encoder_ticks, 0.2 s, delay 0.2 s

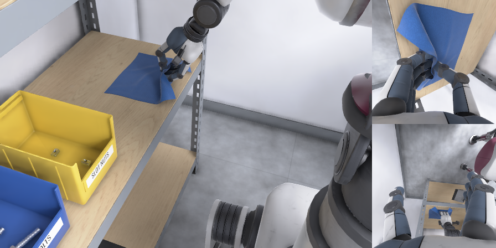R joints 111 -6 59 61 -64 -68 -133, 610 61 844, 0 0 -100, -98 -20 0, 126, tips 0 -75 145, 23 74 147, 0 74 147, -23 74 147. L joints 98 -5 -26 89 -85 -5 1, 480 476 613, 2 51 -86, 0 86 51, 0, tips 0 6 143, 23 -8 147, 0 -11 147, -23 -8 146. Torso joints 163. Camera -284 152 1185, 69 24 -69, 34 -94 2
3308,1982,2714,2747,1321,1278,539,126,0,-75,145,23,74,147,0,74,147,-23,74,147,3165,1991,1754,3059,1082,1993,2056,0,0,6,143,23,-8,147,0,-11,147,-23,-8,146,163

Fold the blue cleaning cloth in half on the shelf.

3309,1982,2714,2747,1321,1278,539,126,0,-75,145,23,74,147,0,74,147,-23,74,147,3103,1937,1555,3043,1068,2249,2153,0,0,3,142,23,-8,147,0,-8,147,-23,-8,147,163
